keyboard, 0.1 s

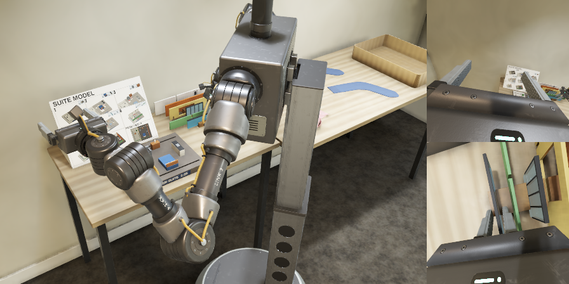R -26 1173 1793, -35 90 -24, -56 0 83, 22. L -373 616 913, -65 7 76, 76 6 65, 110. Base. Camera 2022, 0 60 80, 100 -1 0

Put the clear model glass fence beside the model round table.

R> x22
